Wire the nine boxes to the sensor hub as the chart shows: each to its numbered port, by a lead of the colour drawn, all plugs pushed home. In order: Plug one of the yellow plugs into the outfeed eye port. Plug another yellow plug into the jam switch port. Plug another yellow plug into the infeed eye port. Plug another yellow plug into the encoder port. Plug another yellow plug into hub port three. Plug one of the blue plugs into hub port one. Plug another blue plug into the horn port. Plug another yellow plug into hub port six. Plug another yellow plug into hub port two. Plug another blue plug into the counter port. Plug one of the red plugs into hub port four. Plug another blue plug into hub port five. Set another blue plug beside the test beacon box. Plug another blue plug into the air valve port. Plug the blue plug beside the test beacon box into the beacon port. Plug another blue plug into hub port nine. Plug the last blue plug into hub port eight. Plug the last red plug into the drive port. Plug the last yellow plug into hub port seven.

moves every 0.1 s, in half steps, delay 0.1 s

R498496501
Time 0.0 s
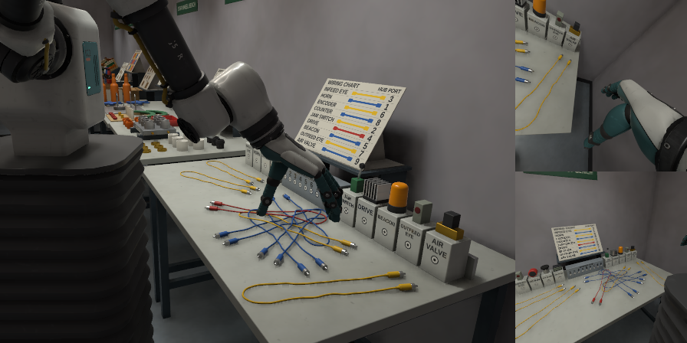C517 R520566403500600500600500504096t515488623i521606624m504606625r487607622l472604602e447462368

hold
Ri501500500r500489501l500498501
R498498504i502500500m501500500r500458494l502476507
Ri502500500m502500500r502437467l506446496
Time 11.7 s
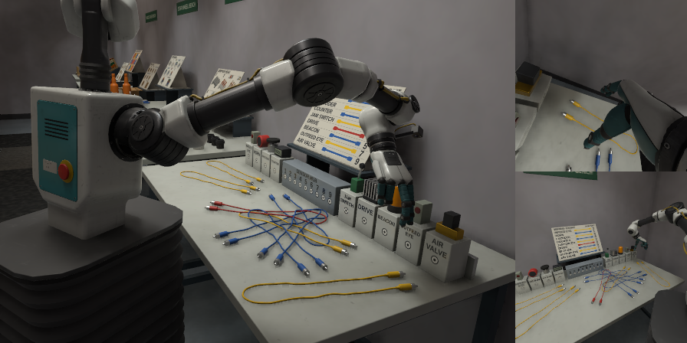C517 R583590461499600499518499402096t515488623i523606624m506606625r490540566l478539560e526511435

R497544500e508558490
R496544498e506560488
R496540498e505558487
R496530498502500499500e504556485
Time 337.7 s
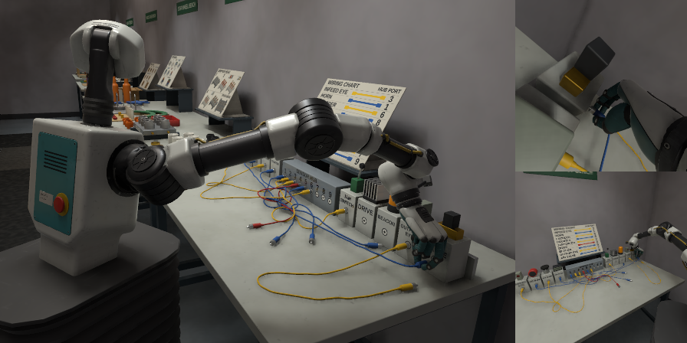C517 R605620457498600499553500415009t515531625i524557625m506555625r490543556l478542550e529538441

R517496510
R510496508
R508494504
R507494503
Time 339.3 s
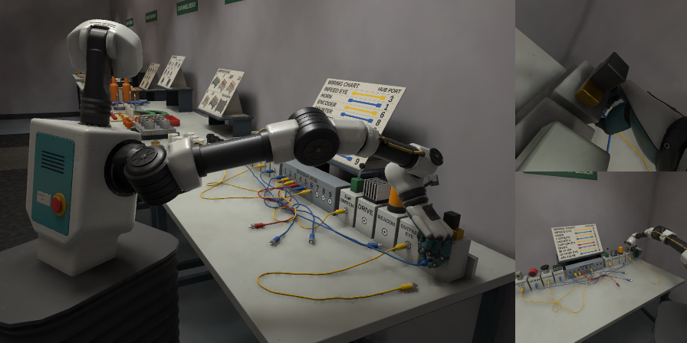C517 R609620460497600498552500414009t512531624i523555624m505555625r490543556l478542550e531544449

hold
hold
hold
R508492504502496499500
R504492502503496498500
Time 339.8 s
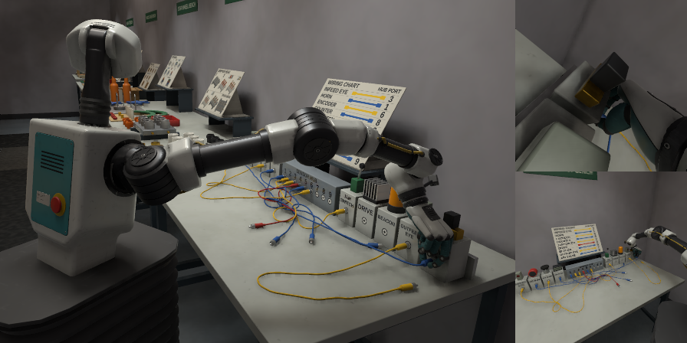C517 R610620460498600498551499414009t512531624i523555624m505555625r490543556l478542550e531544450

R500492500505496497500
R497492500504496495500
R497492500
hold
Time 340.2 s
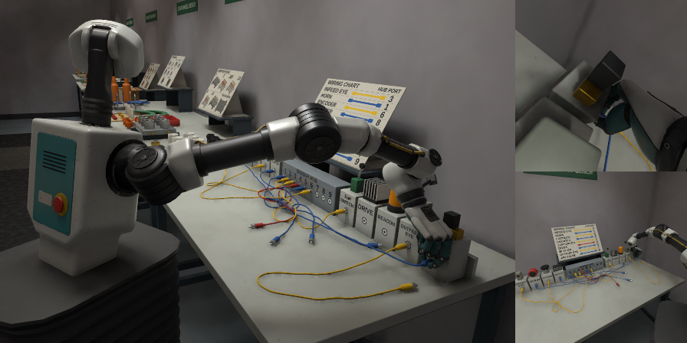C517 R610620460501600501553500415009t512531624i524555625m505555625r490543556l478542550e530541446

R498492501
hold
hold
R498492501t502514496i499494498m500494497
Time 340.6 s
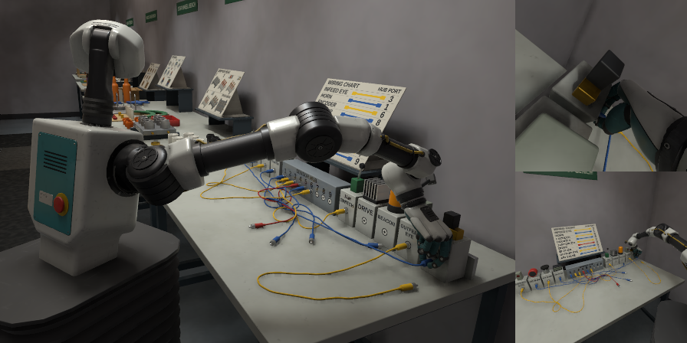C517 R609620460501600501553500415009t513531624i524556625m505555625r490543556l478542550e530540445

R497492502t499500500i500499500m500499500
R496494505t500498500i500502500m500502500
R496492505t500497500i500504500m500505500
R497478502t501496499i500508500m500511500r500499502l500499501
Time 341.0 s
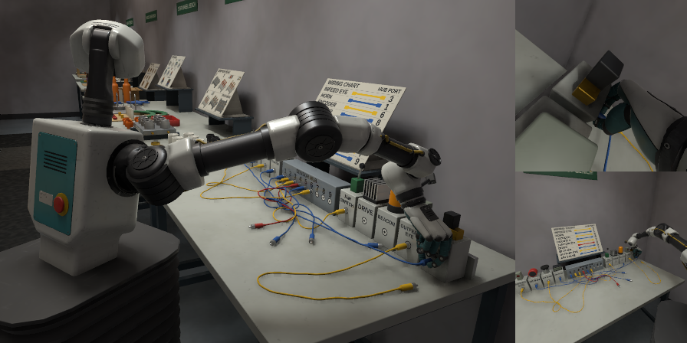C517 R609620460502600501553500415013t513528625i524557625m505555625r490543556l478542550e530540445

R490460497500500500500i500509500m500509500r500497503l501497503
R456450479501506502500t502500500i500508500m501505500r500499505l500499504
R419454461500510503500t501502500i500505500r500499504l501499506
R398470452500512503500i500500501l501499505
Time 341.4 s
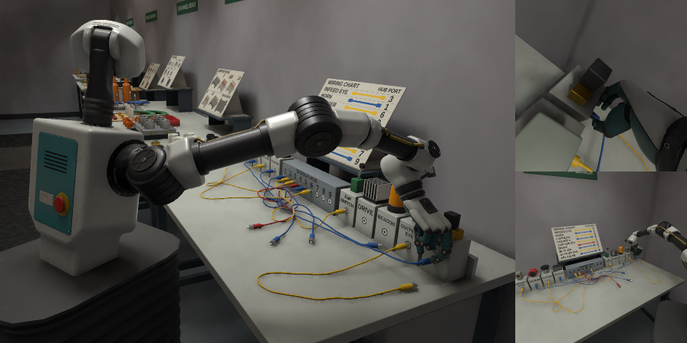C517 R606614459501600501552500414026t514525624i524567625m505565625r490541559l478540553e528536441

R400486455498512501500i500498500r500500502l501499504
R433496471r500500502
R473500490498504501500r500500502
Rr500500502l500500501
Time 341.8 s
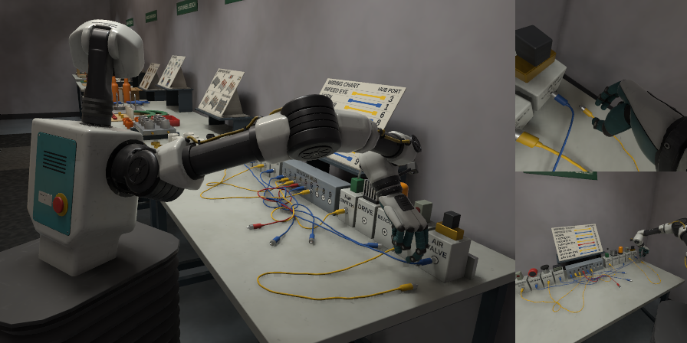C517 R589611451501600501546500411023t515527624i524566625m506565625r490541563l479539559e525534419

Rr500500502
Rr500500502
hold
hold
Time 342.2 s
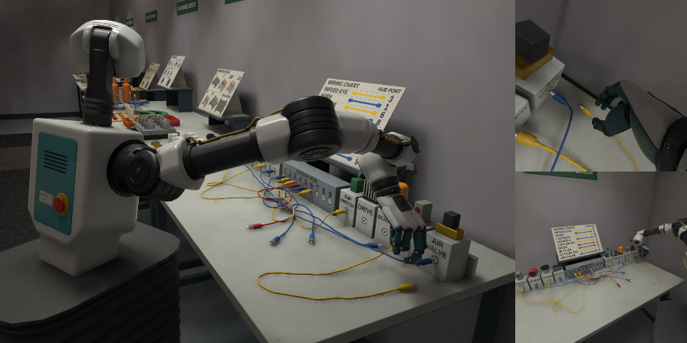C517 R589611451501600500545500411023t515527624i524566625m506565625r490541565l478539560e525534420

hold
hold
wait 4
R505496504
R516498509500502500500
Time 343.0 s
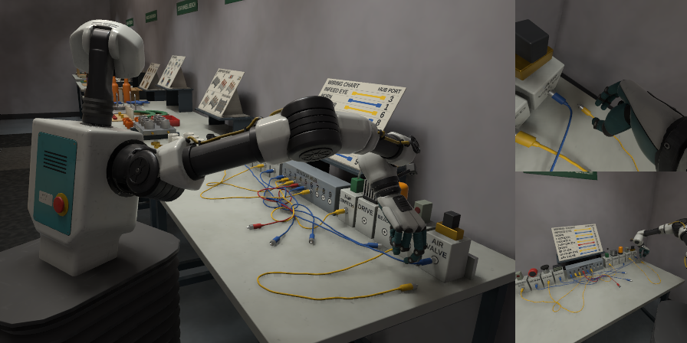C517 R589611451501600500545500411023t515527624i524566625m506565625r490541566l478539560e525534420

R537502518500504500500
R554506528500506500500
R566506535500506497500
R563506534
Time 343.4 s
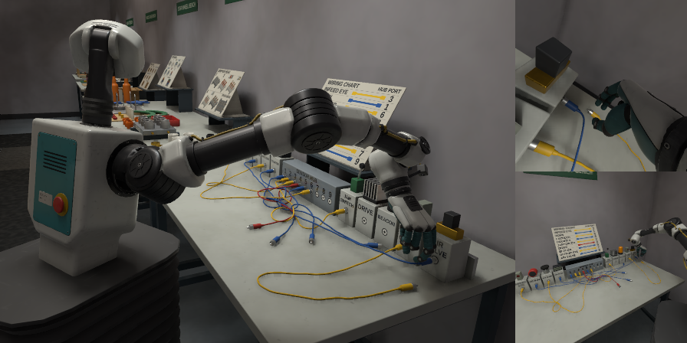C517 R598613455500600500542500409023t514527624i524566625m506565625r490541566l478539560e527533432

R547502526502502499500
R529502517502502499500
R512508506
R500520500
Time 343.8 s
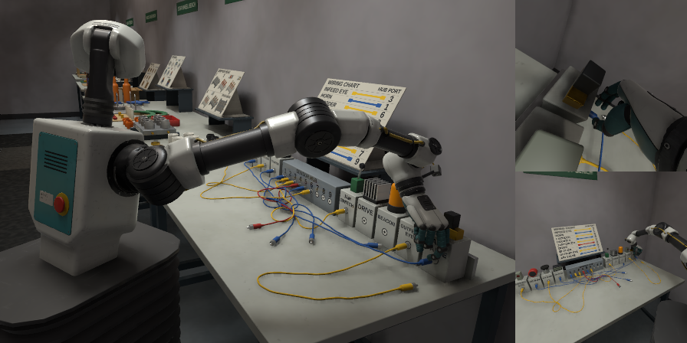C517 R607614460501600500540500408023t515527624i524566625m506565625r490541566l478539560e529538446

R496526498
R496526498
R497516500
hold
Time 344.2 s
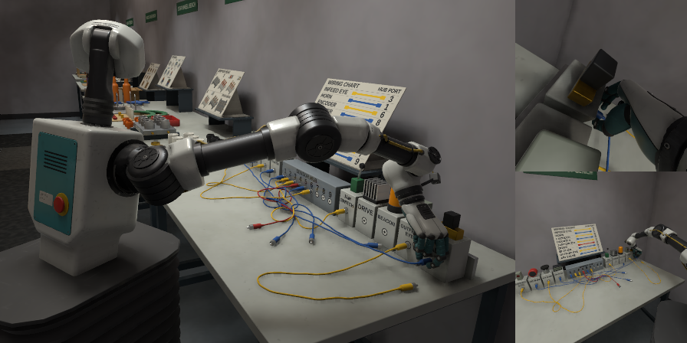C517 R607620460501600500540500408023t515527624i524566625m506565625r490541566l478539560e530541448

hold
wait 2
Rt500504500i500496500m500496500
hold
Ri500496500m500496500
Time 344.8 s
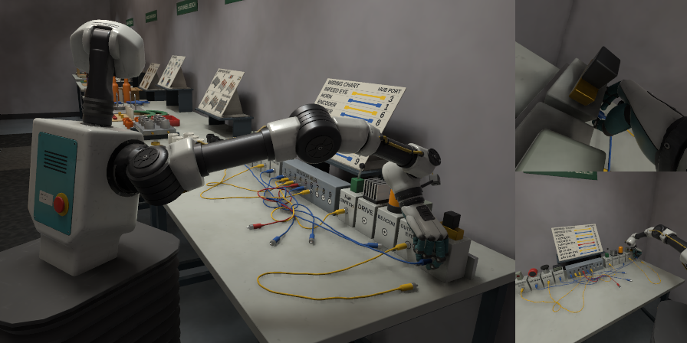C517 R607621461501600501540500408021t515528624i524565625m506564625r490541566l478539560e530542448

Rt500503500i500496500m500496500
Rt500503500i500496500m500496500
Rt500499500i500496500m500496500
Ri500499500m500495500
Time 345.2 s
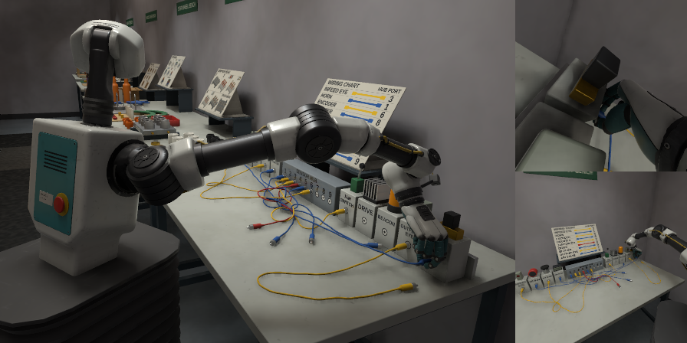C517 R607621461501600501540500408013t515531624i524559625m506559625r490541566l478539560e530542448

Rt501507498i499498499m500498499r500500499l500500499
Rt502517495i499494498m500496497r500500497l501500497
Rt503523492i498491496m499493495
Rt502521493m499492496r500500497l501501497
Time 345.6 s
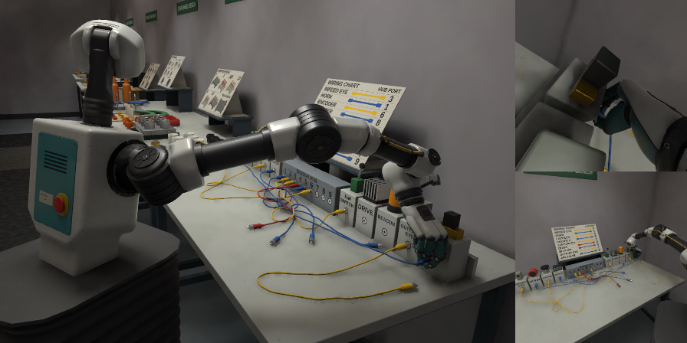C517 R607621461501600501540500408010t515533624i524558625m506558625r490541564l479539558e530542448

Rm499491496r500500497l501500497
Rm500491496l500500498
Rt502519493i499491497r500500497l500500498
Rl500500498
hold
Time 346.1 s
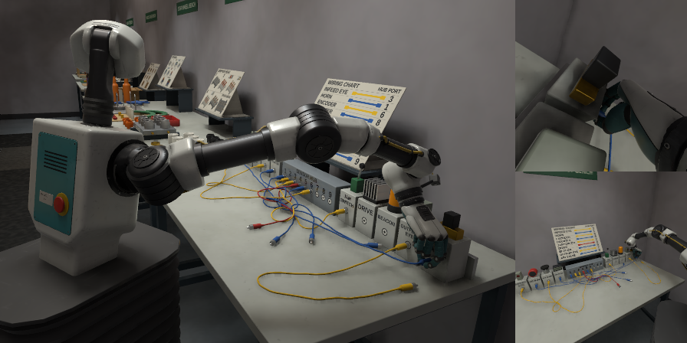C517 R607621461501600501540500408009t515533624i523558625m506558625r490540560l479540554e530542448

Rr500501498l500501498
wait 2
R498494497r500501499l500501499
R497494495
R498492494
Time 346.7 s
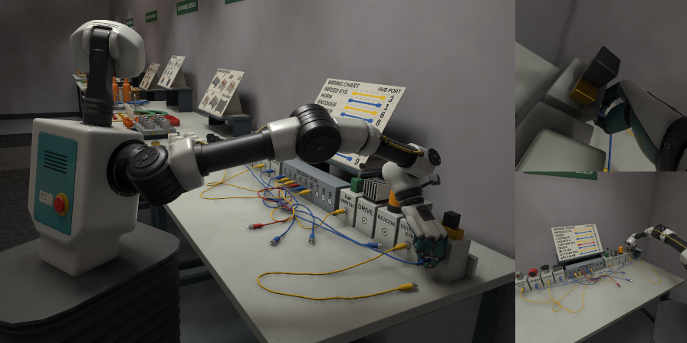C517 R607621460501600501540500408009t515533624i524558625m506558625r490541557l478541552e530542448

R498492494r499501499
hold
hold
hold
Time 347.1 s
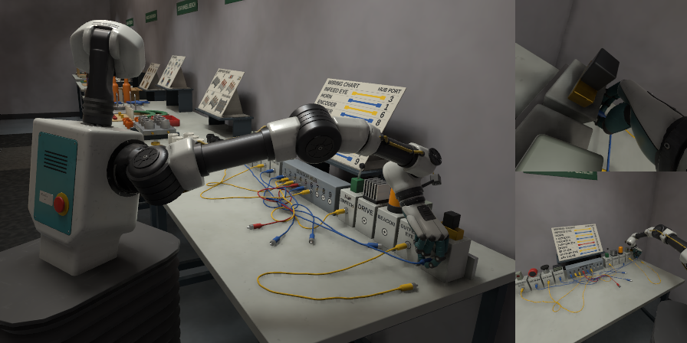C517 R608620460501600501540500408009t514533624i524558625m506558625r490542556l478541551e530541448

R500494497t504524491i498490497m499489495
R504494499t504525490i498490496
R507494503
R509494506
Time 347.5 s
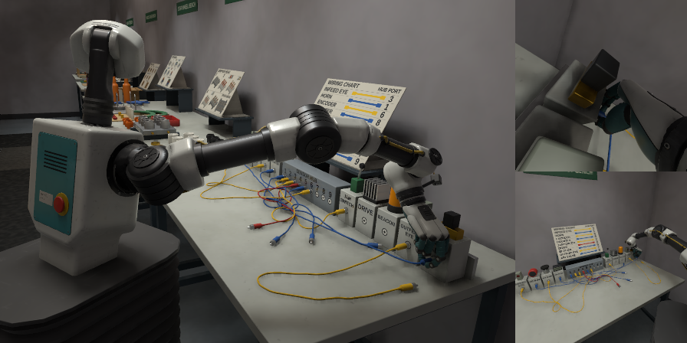C517 R608620460501600500540500408009t513533624i523557625m506557625r489543556l478541551e530542448

R509494506
hold
R505496504t508526490
R507498503
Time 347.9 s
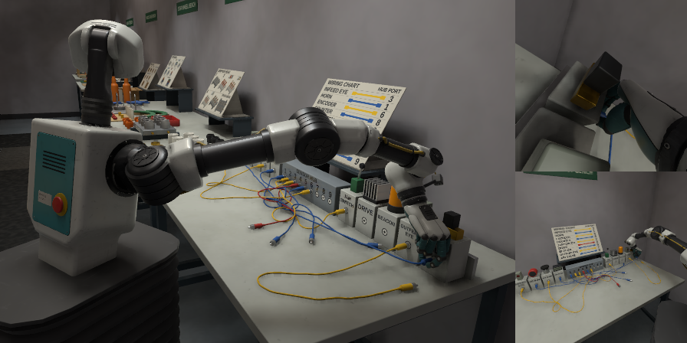C517 R609620460500600500540500408009t511533624i523557624m506558625r489543556l478541551e531544450

hold
R504494499
R504492499
R506492498
